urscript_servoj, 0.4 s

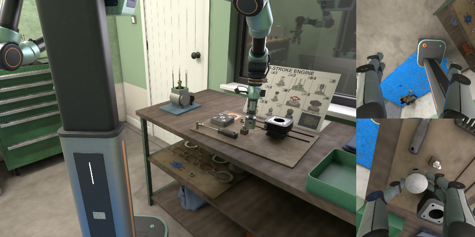R joints -45 64 79 76 -46 -4, 189 -599 115, -9 4 -100, 97 -21 -9, 38, tips 0 -28 145, 12 27 147, -12 28 146. L joints -31 11 135 10 -102 98, 275 257 235, 0 -1 -100, 0 -100 1, 126, tips 0 75 145, 12 -74 147, -12 -74 147. Torso joints 942. Base. Camera -808 -372 540, 91 9 -40, 9 -100 -2
servoj([-0.7770, 1.1181, 1.3816, 1.3319, -0.7975, -0.0627]) # right
rq_move(177) # right
set_thumb([0.000, -0.028, 0.145]) # right
set_index([0.012, 0.027, 0.147]) # right
set_middle([-0.012, 0.028, 0.146]) # right
servoj([-0.5366, 0.1934, 2.3544, 0.1743, -1.7815, 1.7137]) # left
rq_move(0) # left
set_thumb([0.000, 0.075, 0.145]) # left
set_index([0.012, -0.074, 0.147]) # left
set_middle([-0.012, -0.074, 0.147]) # left
set_torso([0.942])
set_base([0.000, 0.000, 0.0000])

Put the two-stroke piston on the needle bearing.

servoj([-0.5360, 1.1745, 1.4475, 1.2872, -1.1250, 0.1500]) # right
rq_move(207) # right
set_thumb([0.000, -0.012, 0.140]) # right
set_index([0.012, 0.014, 0.144]) # right
set_middle([-0.012, 0.015, 0.144]) # right
servoj([-0.5419, 0.1989, 2.3586, 0.1794, -1.7782, 1.7181]) # left
set_base([0.000, 0.000, 0.0002])
